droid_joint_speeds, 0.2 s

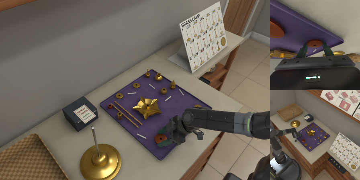R joints -1 12 110 39 30 -61, 476 29 20, 52 33 -79, -54 84 0, 55. Torso joints 234. Base. Camera 265 489 835, 43 -54 -72, -78 -63 1

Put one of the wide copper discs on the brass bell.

[-0.01, -0.01, 0.01, -0.02, 0.00, 0.03, 0.59, 0.000, 0.000, 0.000, 0.00]
